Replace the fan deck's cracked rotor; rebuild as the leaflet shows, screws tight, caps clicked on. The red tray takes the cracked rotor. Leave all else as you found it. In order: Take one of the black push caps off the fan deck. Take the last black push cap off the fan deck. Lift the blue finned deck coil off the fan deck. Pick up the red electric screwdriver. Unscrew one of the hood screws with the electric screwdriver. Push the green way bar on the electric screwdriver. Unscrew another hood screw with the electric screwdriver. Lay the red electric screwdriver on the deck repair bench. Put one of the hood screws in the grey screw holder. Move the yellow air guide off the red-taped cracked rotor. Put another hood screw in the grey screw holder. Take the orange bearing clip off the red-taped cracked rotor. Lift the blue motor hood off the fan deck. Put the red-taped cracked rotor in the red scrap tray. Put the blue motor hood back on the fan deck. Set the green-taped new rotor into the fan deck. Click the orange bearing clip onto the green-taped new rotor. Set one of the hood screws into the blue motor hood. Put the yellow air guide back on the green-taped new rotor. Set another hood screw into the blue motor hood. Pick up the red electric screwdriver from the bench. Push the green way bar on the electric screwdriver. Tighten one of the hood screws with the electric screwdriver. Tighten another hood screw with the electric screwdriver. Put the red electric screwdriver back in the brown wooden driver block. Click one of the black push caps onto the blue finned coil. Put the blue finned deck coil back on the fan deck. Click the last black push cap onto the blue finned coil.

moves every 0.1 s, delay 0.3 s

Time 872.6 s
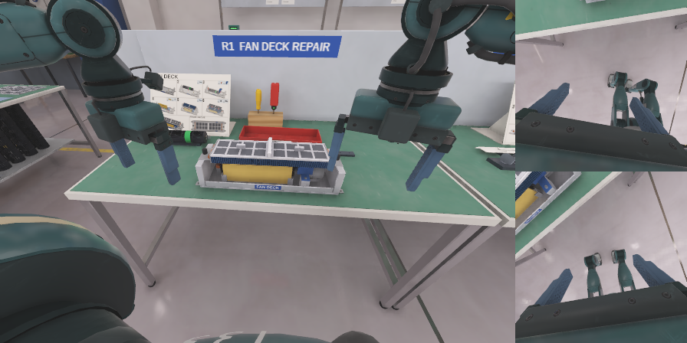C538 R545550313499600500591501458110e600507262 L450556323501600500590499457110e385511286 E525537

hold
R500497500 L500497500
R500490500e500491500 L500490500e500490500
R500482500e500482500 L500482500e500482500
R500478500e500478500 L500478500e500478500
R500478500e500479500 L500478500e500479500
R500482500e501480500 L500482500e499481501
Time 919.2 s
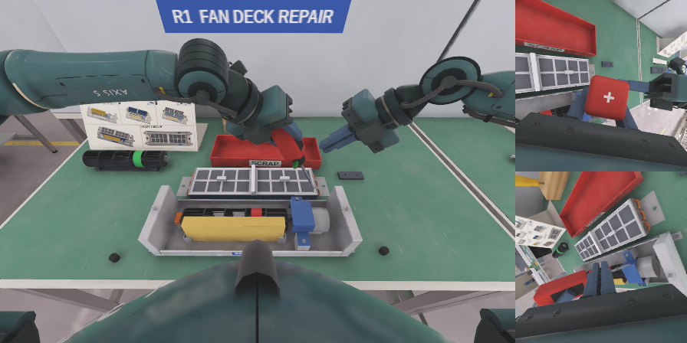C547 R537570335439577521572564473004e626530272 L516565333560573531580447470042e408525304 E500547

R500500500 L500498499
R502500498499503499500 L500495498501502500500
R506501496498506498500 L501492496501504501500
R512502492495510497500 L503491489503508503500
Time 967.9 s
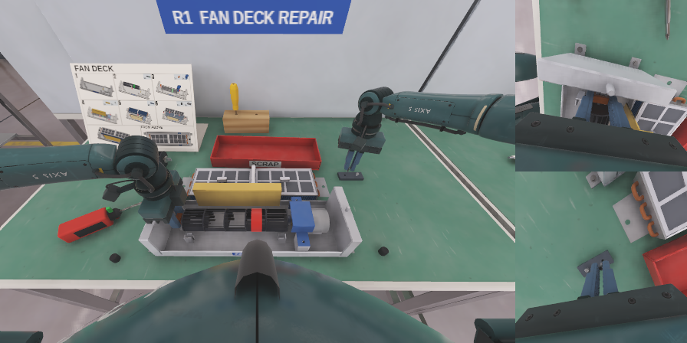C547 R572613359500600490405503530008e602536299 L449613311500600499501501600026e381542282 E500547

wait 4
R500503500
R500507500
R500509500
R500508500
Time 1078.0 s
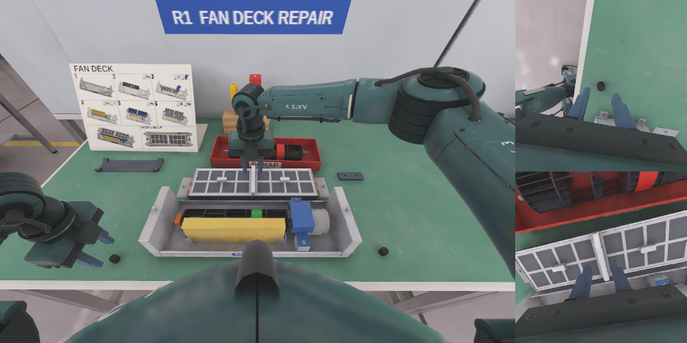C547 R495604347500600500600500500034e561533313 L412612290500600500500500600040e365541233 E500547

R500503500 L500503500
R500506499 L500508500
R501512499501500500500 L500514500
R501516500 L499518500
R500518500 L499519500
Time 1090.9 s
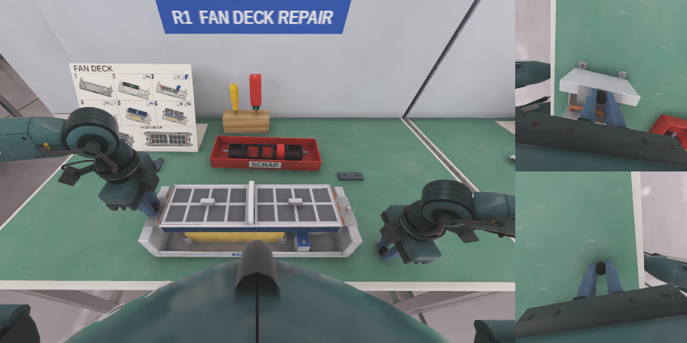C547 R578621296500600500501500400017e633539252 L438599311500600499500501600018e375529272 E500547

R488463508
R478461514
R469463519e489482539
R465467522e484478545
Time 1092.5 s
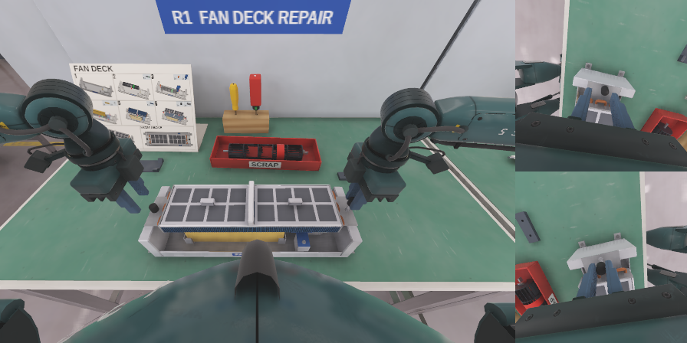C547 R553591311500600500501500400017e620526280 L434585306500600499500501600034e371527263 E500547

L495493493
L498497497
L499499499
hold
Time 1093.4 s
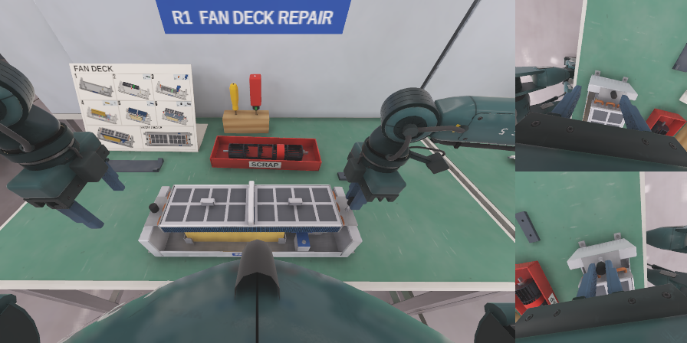C547 R553591311500600500501500400017e620526280 L429578300500600500500500600070e368528256 E500547

R500512500
R500510500
R500508500
R500508500
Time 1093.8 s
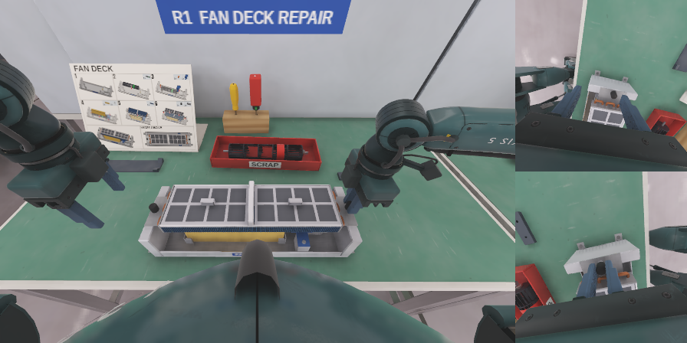C547 R553596311500600500500500400017e620528281 L429578300500600500500500600070e368528256 E500547

hold
hold
R500505500
R500502500
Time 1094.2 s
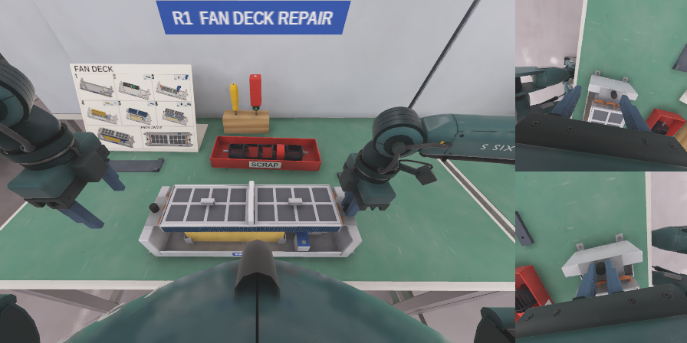C547 R553598311500600500500500400017e620529281 L430578300500600500500500600070e369528256 E500547

R500500500
R500497500
hold
hold
hold
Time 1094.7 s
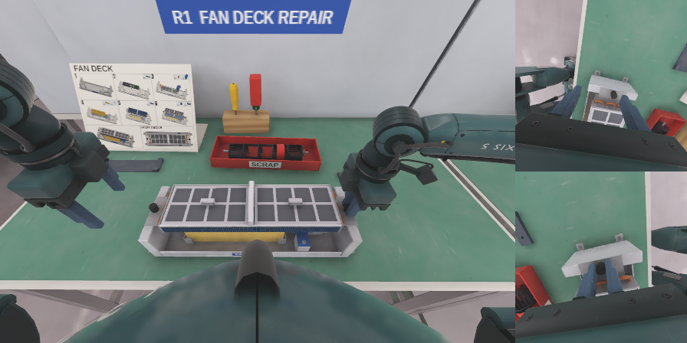C547 R552597311500600500500500400017e620529281 L429578300500600499500501600070e368528256 E500547

R500498500
R500500500500500500517
hold
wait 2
R500500500
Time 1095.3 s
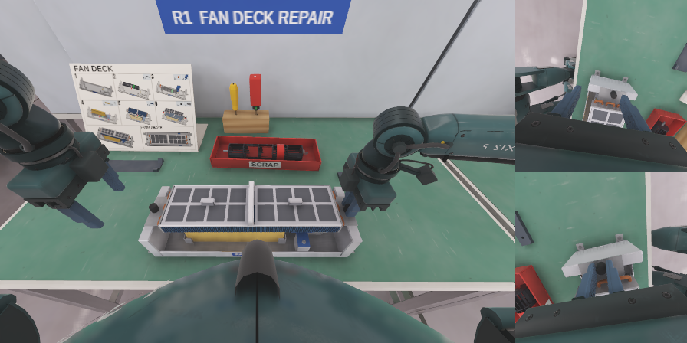C547 R552598311500600500500500400028e620529281 L429578300500600500500500600070e369528256 E500547

R500496500
R500491500
R500486500
R500482499
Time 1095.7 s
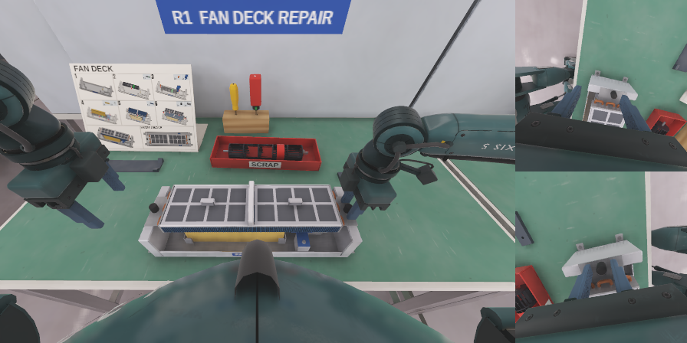C547 R553597311500600500500500400034e620528281 L429578300500600499500501600070e368528256 E500547

R503481496e502490494
R506481492
R510479485
R513477481500500500536
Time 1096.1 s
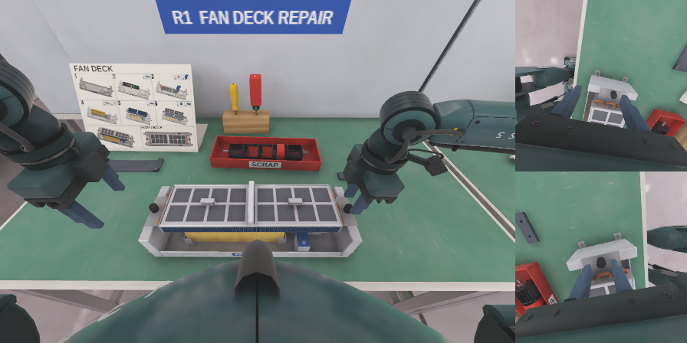C547 R553589310500600500500500400034e621526279 L429578300500600500500501600070e369528256 E500547

R514479481
R512483484
R508488488
R505493493
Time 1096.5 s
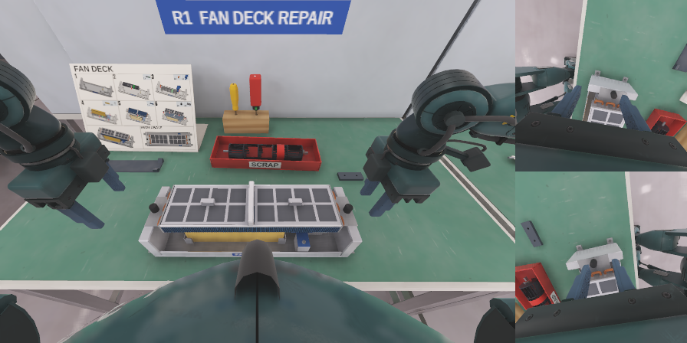C547 R558580303500600501500501400048e626524270 L429578300500600499500501600070e368528256 E500547

R502497497
hold
hold
hold
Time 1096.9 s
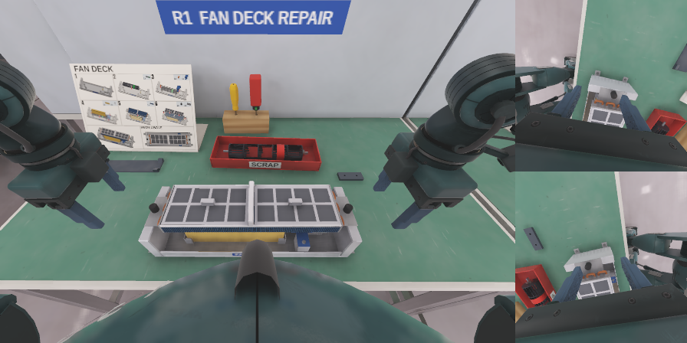C547 R561577300500600500500500400070e628525266 L429578300500600499500501600070e368528256 E500547

hold
hold
hold
hold
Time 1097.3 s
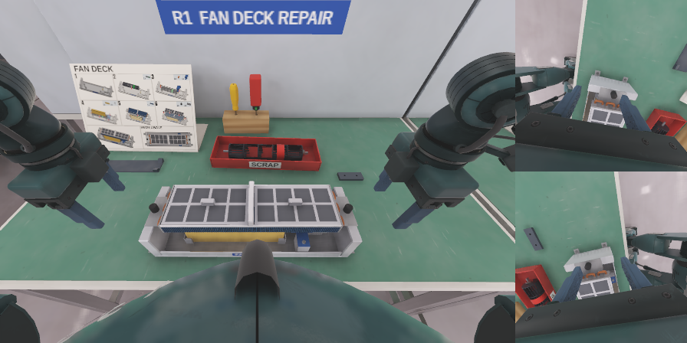C547 R561577300500600500500500400070e628525266 L429578300500600500500500600070e368528256 E500547

hold
hold
hold
hold
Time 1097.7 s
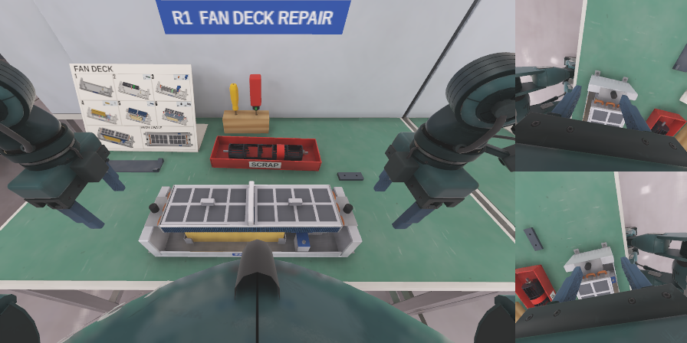C547 R561577300500600500500500400070e628525266 L429578300500600500500500600070e368528256 E500547

done
